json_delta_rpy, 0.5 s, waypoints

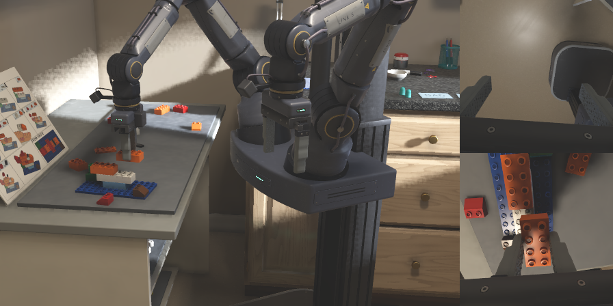R 482 -91 111, 0 0 -100, -59 -81 0, 30. L 301 391 241, 0 0 -100, 0 -100 0, 110. Base. Camera 833 1307 632, -39 -85 -34, -91 41 1

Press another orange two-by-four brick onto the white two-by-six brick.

{"right": {"position": {"x": 9.2, "y": 15.6, "z": -24.0}, "rotation": {"roll": 0.2, "pitch": -0.1, "yaw": -0.2}, "grip": 0.00}, "left": {"position": {"x": -0.1, "y": -0.5, "z": 0.2}}}
